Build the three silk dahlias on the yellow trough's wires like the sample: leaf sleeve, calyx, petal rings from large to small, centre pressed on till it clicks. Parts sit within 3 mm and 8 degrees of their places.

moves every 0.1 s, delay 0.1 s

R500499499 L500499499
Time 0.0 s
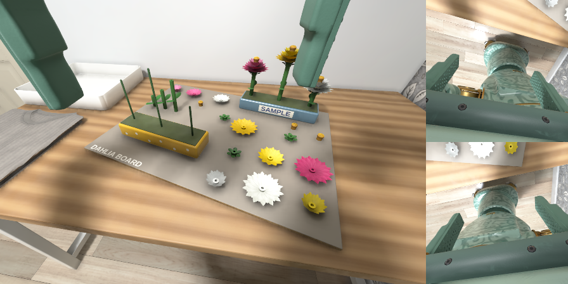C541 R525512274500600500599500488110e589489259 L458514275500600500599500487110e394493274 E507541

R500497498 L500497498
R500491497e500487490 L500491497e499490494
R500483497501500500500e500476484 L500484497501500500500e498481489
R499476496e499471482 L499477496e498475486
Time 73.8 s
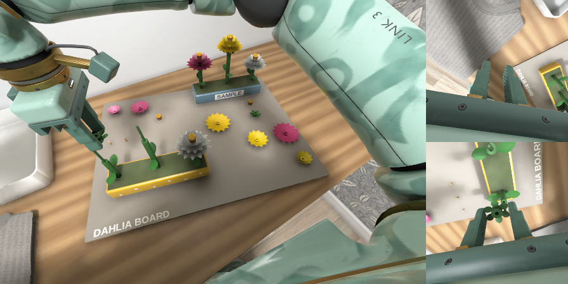C553 R439567295500600500526500403034e510513311 L392551253501600500548499587022e366522191 E476554

hold
hold
R501499500
hold
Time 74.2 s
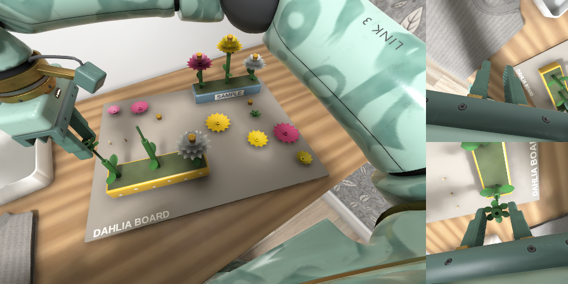C553 R438567294499600500526500403034e509513311 L392551253501600500548499587022e366522191 E476554

R501501499
R500504500
R500506500499500500500
R500508499
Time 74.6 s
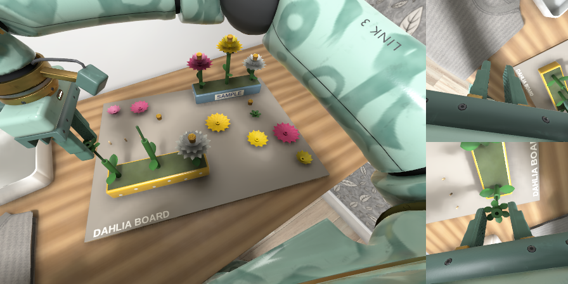C553 R438569294499600499526499403034e509514311 L392551253501600500548499587022e366522191 E476554

R501514500
R501519500
R500521500
R500520500
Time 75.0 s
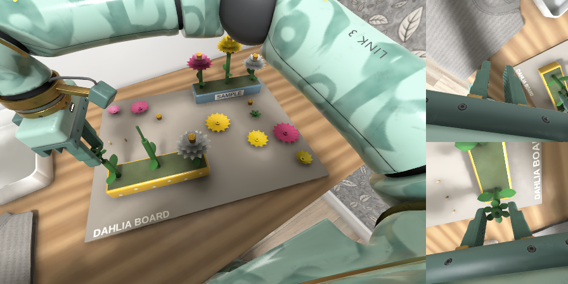C553 R438576294499600499526499403034e509519312 L392551253501600500548499587022e366522191 E476554

R500513499
R500506499
hold
hold
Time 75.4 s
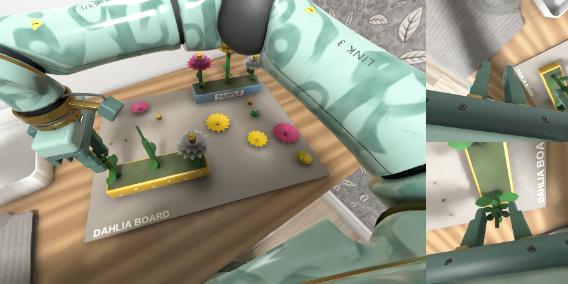C553 R438580294499600499526499403034e509521313 L392551253501600500548499587022e366522191 E476554

hold
R501499500500500500509
hold
hold
hold
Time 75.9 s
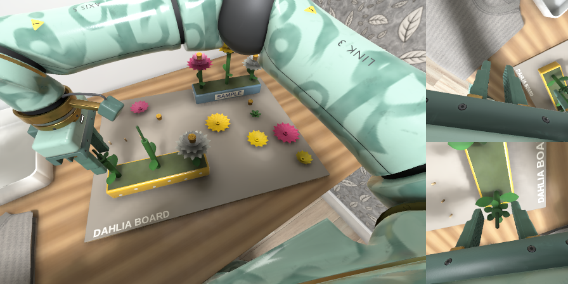C553 R438580294499600499526499403043e509521313 L392551253501600500548499587022e366522191 E476554

R500495499
R501486500501500500500
R509480502501499500540
R521480504501497500540
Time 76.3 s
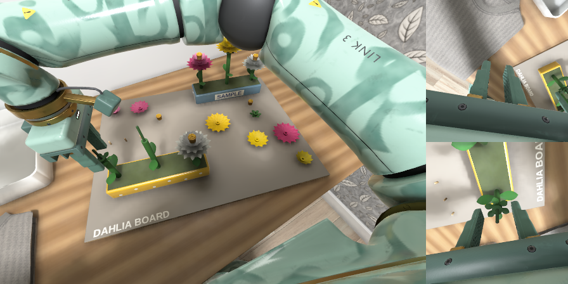C553 R439575295499600500526500404058e510518313 L392551253501600500548499587022e366522191 E476554

R534483508500495500534
R544486512500493500500
R550491514500491500500
R551496515499490500500
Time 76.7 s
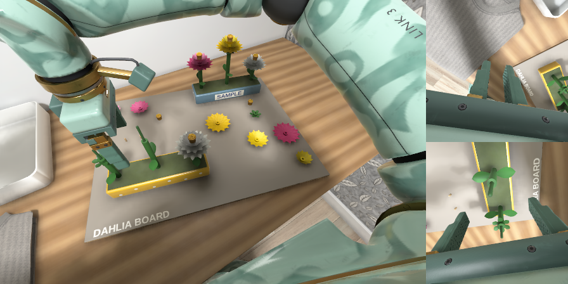C553 R459569300498600500538501407092e527513320 L392551253501600500548499587022e366522191 E476554

R551500516499489499500
R551503516500489499500
R551506517500488499500
R551508517500488499500
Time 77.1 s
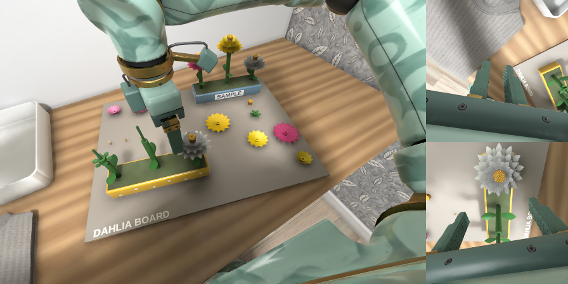C553 R478571307498600500551501414092e550513325 L392551253501600500548499587022e366522191 E476554

R550510518500488499500
R549513518500487499500
R548515517500487499500
R548516517500487499500
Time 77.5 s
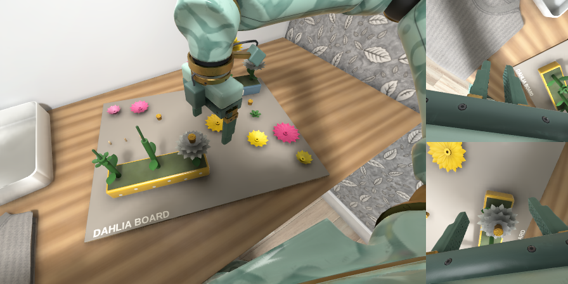C553 R499576315499600500566501425092e572516323 L392551253501600500548499587022e366522191 E476554

R548517518500487499500
R548518518500487499500
R547519518500487500500
R546520518500488500500
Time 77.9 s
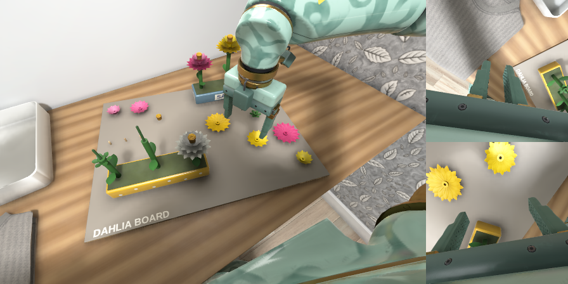C553 R522585324498600500581501441092e593522316 L392551253501600500548499587022e366522191 E476554

R546521518500489499500
R546522518501490499500
R545524518501490499500
R544525517500491499500
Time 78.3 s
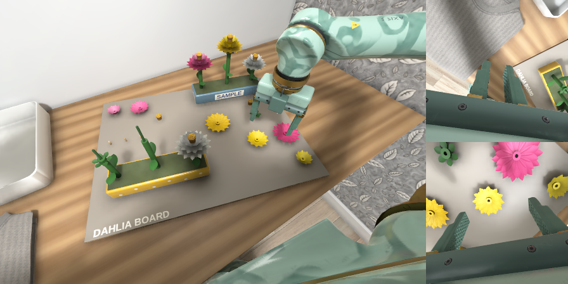C553 R540593330499600501588501453092e608529305 L392551253501600500548499587022e366522191 E476554

R539524515500493499500
R529521511501496499500
R518515506501498499500
hold
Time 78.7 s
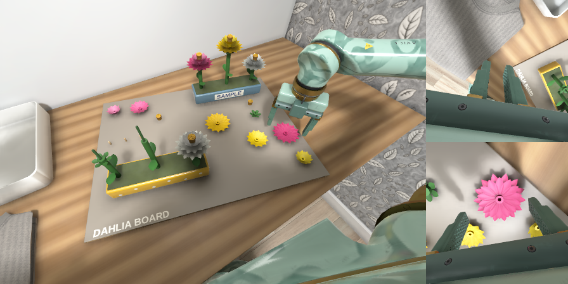C553 R552602335500600501591501459092e614534299 L392551253501600500548499587022e366522191 E476554

R502501500500499500500
hold
hold
R500505500
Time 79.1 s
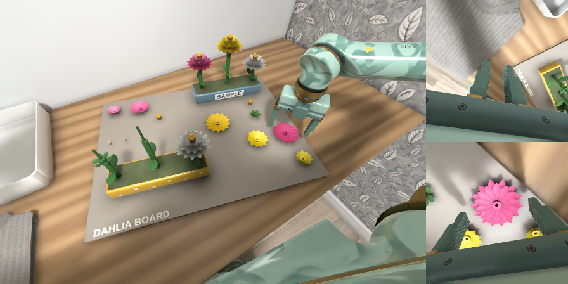C553 R553603336500600501592501460092e615534298 L392551253501600500548499587022e366522191 E476554

R500510500500500500497
R500511500
R500509499
R500505499
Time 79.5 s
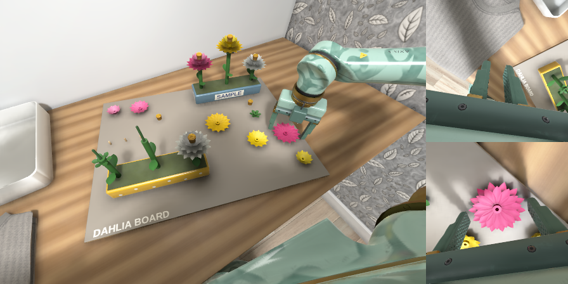C553 R553607335500600501592501460089e614535299 L392551253501600500548499587022e366522191 E476554

R500503499
hold
R500500500
R500499500500500500497
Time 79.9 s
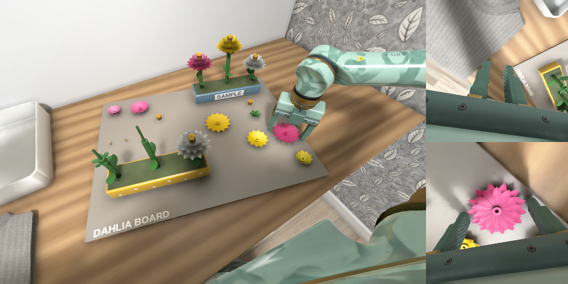C553 R553608336500600501592501460089e614535299 L392551253501600500548499587022e366522191 E476554

hold
R500500500500500500497
hold
R500500500500500500497
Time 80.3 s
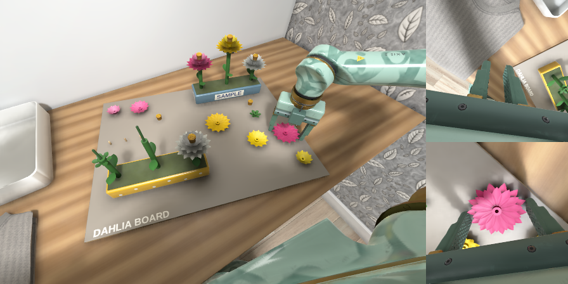C553 R553608336500600501592500460083e614535299 L392551253501600500548499587022e366522191 E476554

hold
R500498499
R497491498
R492483497
R479477492
R466473487e483485518
